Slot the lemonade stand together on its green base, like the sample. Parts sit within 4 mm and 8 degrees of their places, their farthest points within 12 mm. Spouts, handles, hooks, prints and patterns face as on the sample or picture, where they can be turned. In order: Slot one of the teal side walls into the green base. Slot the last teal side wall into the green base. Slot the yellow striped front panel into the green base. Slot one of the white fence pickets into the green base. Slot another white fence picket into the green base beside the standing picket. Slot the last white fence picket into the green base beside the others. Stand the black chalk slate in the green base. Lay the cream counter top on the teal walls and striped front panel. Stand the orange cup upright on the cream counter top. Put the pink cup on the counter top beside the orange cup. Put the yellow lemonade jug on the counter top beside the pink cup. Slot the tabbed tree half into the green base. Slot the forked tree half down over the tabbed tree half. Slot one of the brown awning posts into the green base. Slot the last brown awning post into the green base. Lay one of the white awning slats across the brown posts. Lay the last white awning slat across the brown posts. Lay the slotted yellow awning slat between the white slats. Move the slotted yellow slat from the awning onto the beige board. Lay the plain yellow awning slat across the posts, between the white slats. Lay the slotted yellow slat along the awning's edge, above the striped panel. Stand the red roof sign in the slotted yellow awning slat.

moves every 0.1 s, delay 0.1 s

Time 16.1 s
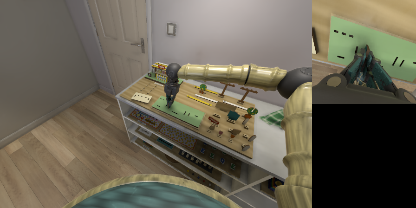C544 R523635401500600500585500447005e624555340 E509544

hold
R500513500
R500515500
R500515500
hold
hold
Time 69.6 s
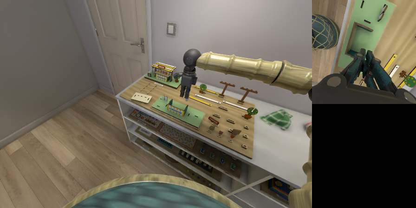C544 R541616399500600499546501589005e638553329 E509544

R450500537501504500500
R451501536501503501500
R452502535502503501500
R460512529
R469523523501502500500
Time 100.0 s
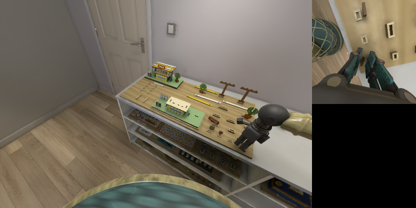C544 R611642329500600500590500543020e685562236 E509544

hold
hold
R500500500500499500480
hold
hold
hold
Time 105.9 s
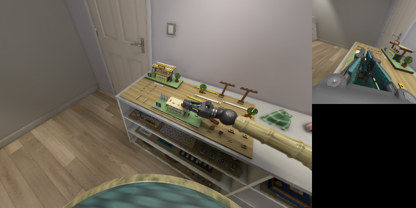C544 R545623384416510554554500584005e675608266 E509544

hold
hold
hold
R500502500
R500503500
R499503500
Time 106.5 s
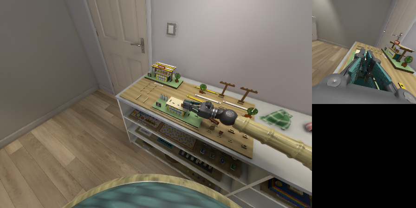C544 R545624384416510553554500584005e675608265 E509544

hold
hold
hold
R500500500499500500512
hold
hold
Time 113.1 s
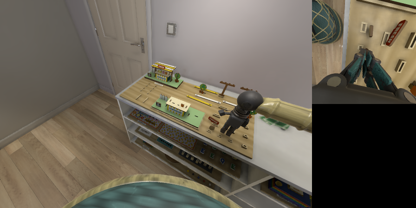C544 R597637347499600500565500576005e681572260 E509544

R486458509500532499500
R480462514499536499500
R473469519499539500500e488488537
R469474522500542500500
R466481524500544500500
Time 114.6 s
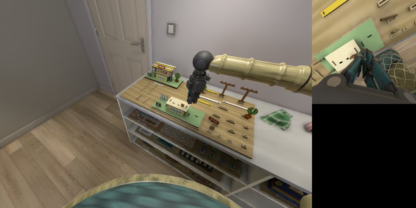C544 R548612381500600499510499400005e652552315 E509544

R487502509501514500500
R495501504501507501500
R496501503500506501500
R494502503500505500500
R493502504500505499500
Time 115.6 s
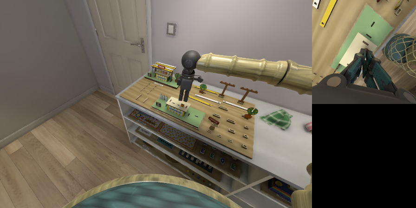C544 R539614388500600500475500403005e642551325 E509544

R494501504500505500500
R490502503500504500500e489475503
R490503502500504500500e481447500
R493500503500506500500e477432495
R494502504500507500500e469428494
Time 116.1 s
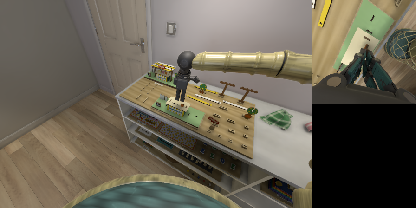C544 R535615389500600499466499406005e636540326 E509544

R495505506501508500500e460428494
R494507507501508500500e455437495
R493506506500508500500e455449497
R493507505500508500500e456459499
R495509504501507500500e463470500
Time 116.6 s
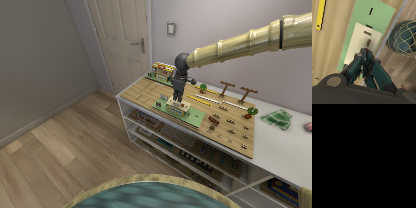C544 R532619393500600499451499413005e611502324 E509544

R497511502501505500500e472482501
R499508501500503500500e483490501
hold
hold
R500501500
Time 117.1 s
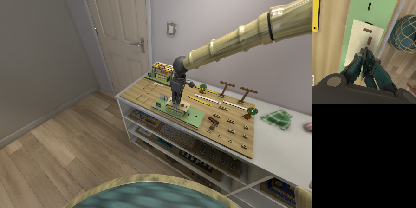C544 R531623393500600500447500415005e602496324 E509544

R500504499e495498501
R500507499e490496501
R499507499e488495501
R500505499e489495501
R500503500
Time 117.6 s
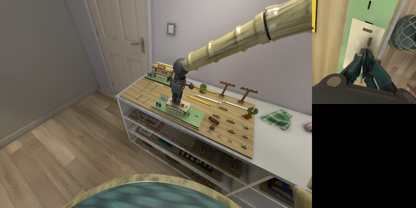C544 R531626393500600499447500415005e598494325 E509544

R500501500
hold
hold
R500504500e494499501
R500506500e490497501
hold
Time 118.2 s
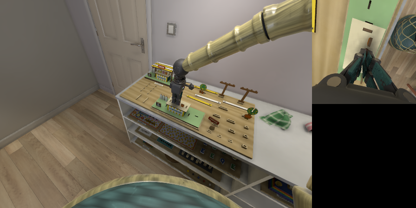C544 R531626393500600499447500415005e597494325 E509544

hold
R499502500500500500511e496498500
R499501500e492495499
hold
hold
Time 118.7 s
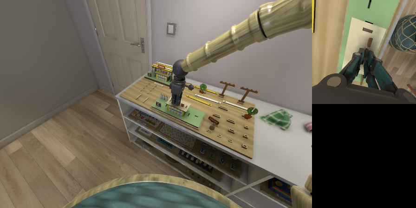C544 R531627393501600499447500415017e593492325 E509544

hold
hold
hold
hold
hold
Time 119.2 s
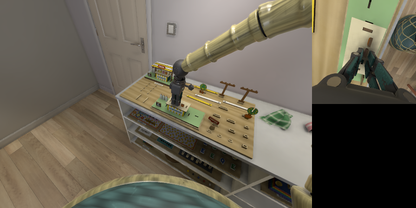C544 R531627393501600499447500415017e593492325 E509544

R500488500500500500517
R502475498
R509470493500499500500
R520474485500498500500
R534484476500498500500
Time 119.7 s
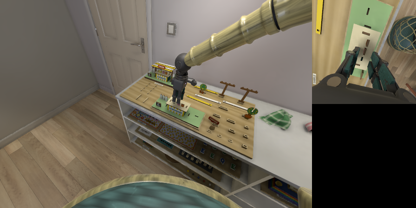C544 R534617391501600500448500415034e596488320 E509544

R546493469500497500500
R551499465500496500500
R552500463499496500500
R552502464499497500500
R551504465500496500500
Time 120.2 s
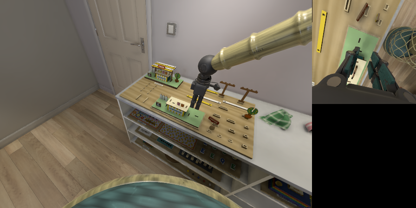C544 R562614372500600500453500412034e621483297 E509544

R547508467500496499500
R543513470499497499500
R536520475499498499500
R530526480499498499500e522513489
R520530486499498499500e514514501
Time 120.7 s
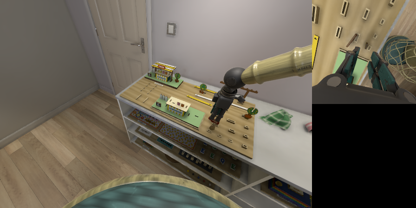C544 R583623357500600500458500409034e638487283 E509544

R512531492e506511509
R505525496500499500500e500507512
R501516499e498504510
R500507500e498502506
Re499501502
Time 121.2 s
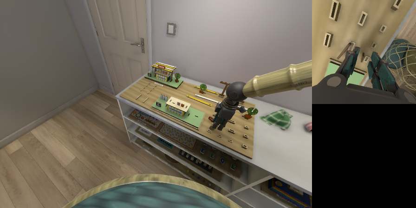C544 R587634355499600500460499409034e639491287 E509544

R499500500
hold
hold
hold
R500506500500500500488
R501512500500499500500
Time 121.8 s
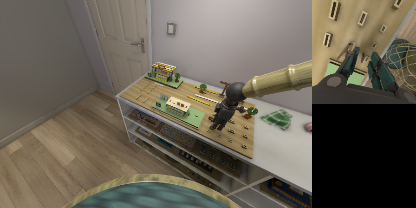C544 R587634355500600500460500409034e639492288 E509544

R501517500
R500517500
R500514500
R500510500
hold
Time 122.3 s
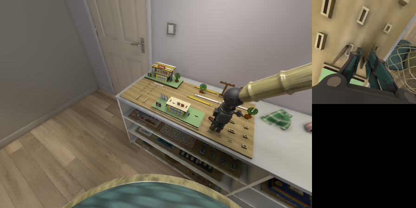C544 R587643355500600500461499408022e638495294 E509544

hold
R499500500
R499500500
hold
hold
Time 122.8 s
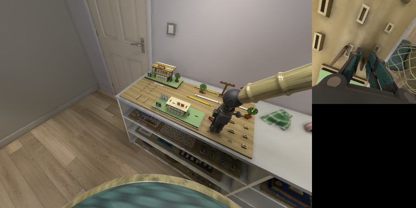C544 R587644355500600500460500408022e637495294 E509544

R500500500500500499478
hold
R499500500500500500500
hold
hold
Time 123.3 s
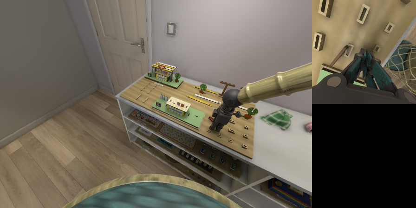C544 R587644355500600500460500408005e637494294 E509544

R500499500
hold
hold
hold
R499489500500498500500
R499476500500495500500
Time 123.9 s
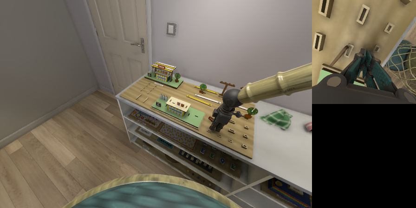C544 R587643355500600500460500408005e637494294 E509544

R497463501500485500500
R493457503500475500500
R488458508500468500500
R482463512499465500500
R476469516499462500500
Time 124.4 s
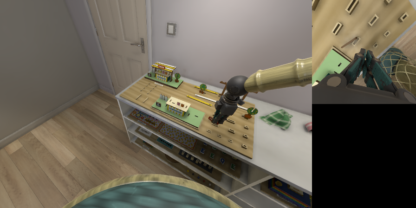C544 R583623358500600500500500400005e643492282 E509544

R472473520500459500500
R468480522500457500500
R467485523500456500500
R466490523500455500500
R466493523500455501500
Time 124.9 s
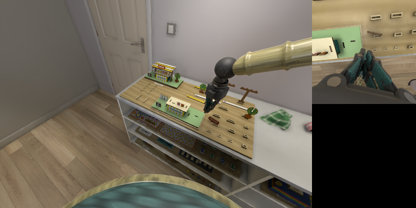C544 R568611368501600499571499429005e639496293 E509544

R466497524500456501500
R465499524501456501500
R464501524501456500500
R465501524500456500500
R463503525500456501500
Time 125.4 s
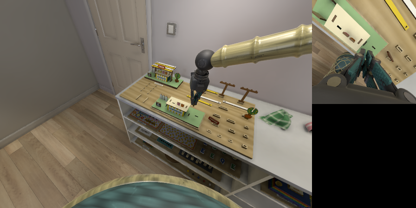C544 R551610380500600500600500496005e633502307 E509544

R462505526500456501500
R462509526501458500500
R462512526501461500500
R469517521501468501500
R478521515500476501500
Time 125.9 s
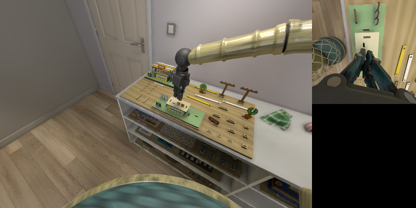C544 R529615395500600499568500573005e618515329 E509544

R490519507501486500500
R497513502501493500500
R499507499
hold
hold
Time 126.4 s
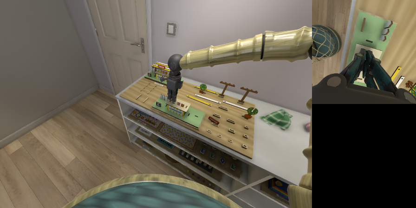C544 R524622398500600500553500585005e616520332 E509544

hold
R501500499
R501501498
R501502498499500499500
R501503499
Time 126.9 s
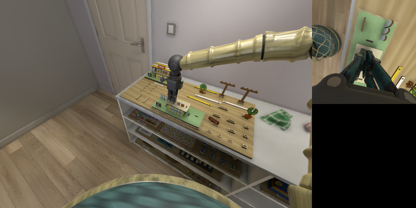C544 R525623397500600499553500585005e616520332 E509544

R500504500
R500505500
hold
hold
hold
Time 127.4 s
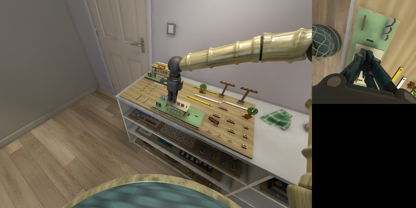C544 R525624397501600499553500585005e616520333 E509544

R499503499
R499505499
R500504500
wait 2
R500505500
R500506500
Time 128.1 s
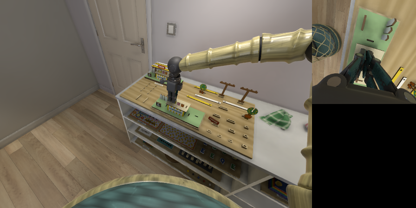C544 R525625397501600499554500584005e615521333 E509544

hold
hold
R500504500500500501511
R500502500
hold
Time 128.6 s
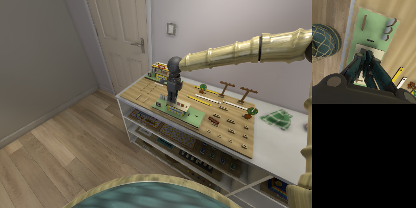C544 R525625397501600499553500585016e615521333 E509544

hold
hold
hold
hold
R500491500
R500482499
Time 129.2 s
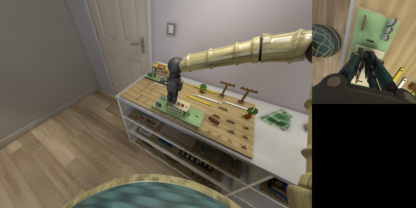C544 R525625397501600499553501585017e616520333 E509544

R499480499
R499485500
R500492500
hold
hold
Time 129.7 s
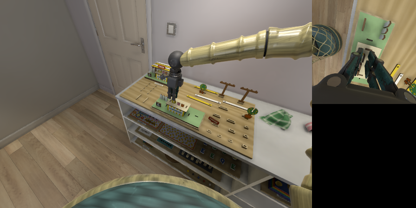C544 R525618397501600499553500585017e616517331 E509544

R499500500500500500483
hold
hold
R500500500
hold
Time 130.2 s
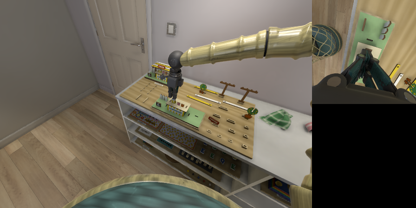C544 R525618397501600499553500585000e616517331 E509544

R499502501
R499504502
R499504501
hold
hold
hold
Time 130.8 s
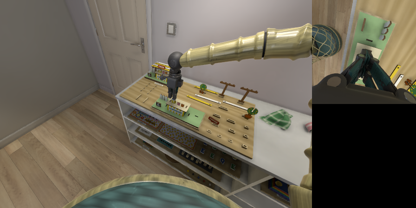C544 R525619397501600499553501585000e616518332 E509544

R500502500
R500505500
R500507500
R500510500
R500511500
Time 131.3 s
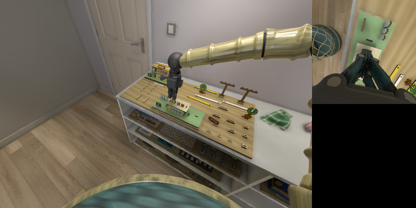C544 R525619398501600499553500585000e616518332 E509544

R500513500
hold
hold
hold
R501514500
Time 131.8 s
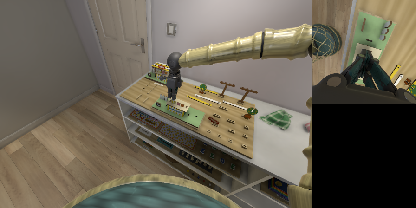C544 R524620398502600499553500585000e615518333 E509544

R501515500
hold
R502516499
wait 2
R501517500
R501518500
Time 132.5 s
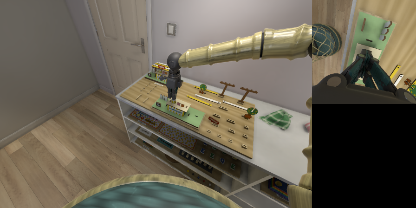C544 R524620398502600499553500585000e615518333 E509544

R501519500
hold
R502520500
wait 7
R502514500
R501508500
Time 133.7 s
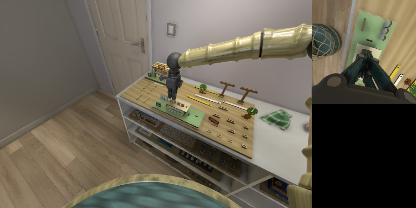C544 R524620398502600499553500585000e614518333 E509544

R501503500
R501499500
R500496500501500501500
R499494500501500501524
hold
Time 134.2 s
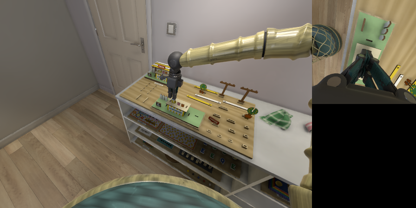C544 R524618397500600500553500585000e616518331 E509544

R499499500
hold
hold
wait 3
R500501500
hold
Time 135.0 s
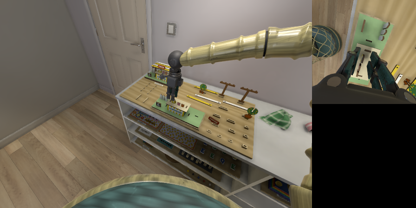C544 R524618398500600500553500585030e616518331 E509544

R500501500
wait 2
R498504500497500496494
R497508500494500491492
R496512501494500491500
R497514501495500494500
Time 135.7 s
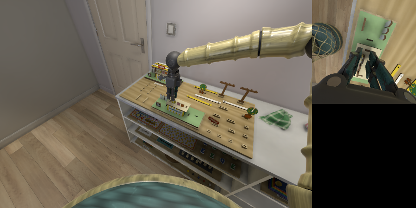C544 R524620398506600495554501584022e611518334 E509544

R500511500
R501508500
hold
hold
hold
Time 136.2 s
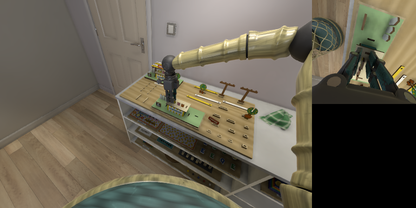C544 R524625398511599491554502584022e606520337 E509544

hold
R499500500500500500478
hold
hold
hold
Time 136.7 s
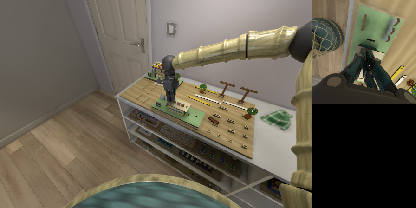C544 R523625398511599491554502584005e606520337 E509544

hold
hold
R500498499502500502500
R501497499504500505500
R502496498506500510500
R503496498508500512500
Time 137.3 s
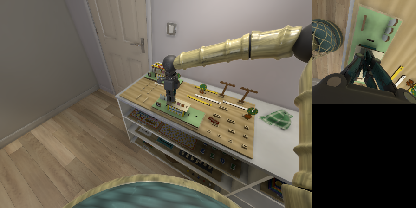C544 R524624398508600494554501584005e609520336 E509544

R503496498508500512500
R502496498508500511500
R500498499505500507500
hold
hold
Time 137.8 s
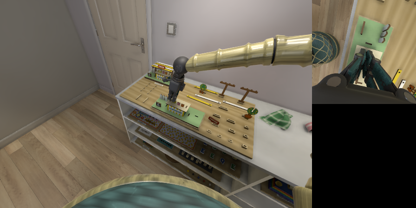C544 R525622397489599507553500585005e623522329 E509544

hold
hold
R500501500
R500503500
R500504500
